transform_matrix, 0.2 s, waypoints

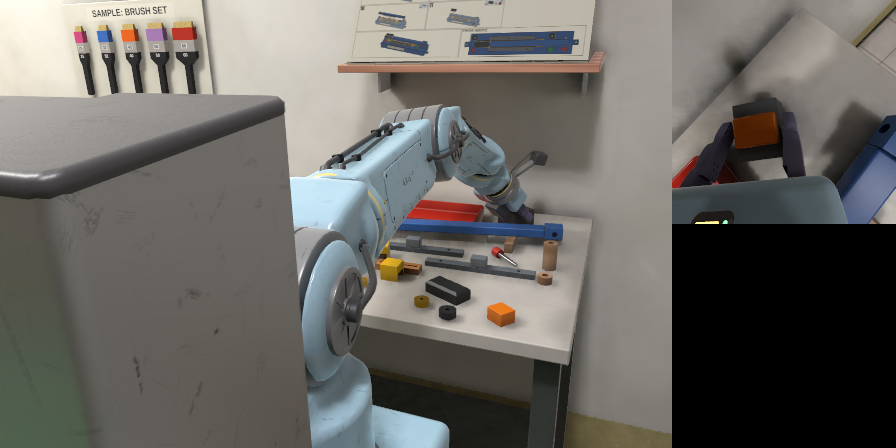R 888 -72 28, 57 -40 -71, -58 -82 -1, 57. Base. Camera -286 -228 454, 84 42 -35, 43 -90 -5
matrix: 0.581 -0.576 0.574 0.888 -0.415 -0.817 -0.400 -0.072 0.700 -0.006 -0.714 0.028; gripper: 0.057
base: 0.000 0.000 0.000

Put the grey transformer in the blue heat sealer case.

matrix: 0.581 -0.576 0.575 0.888 -0.415 -0.817 -0.400 -0.072 0.700 -0.006 -0.714 0.028; gripper: 0.037
